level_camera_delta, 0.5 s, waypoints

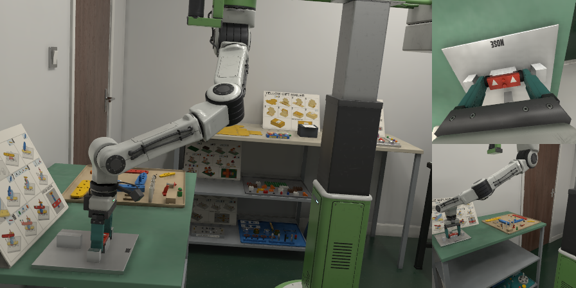R -257 490 1114, -3 100 0, 0 0 -100, 79. Base. Camera 528, 1 20 98, 100 -7 0

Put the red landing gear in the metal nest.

R500502500500500497510 B500500500
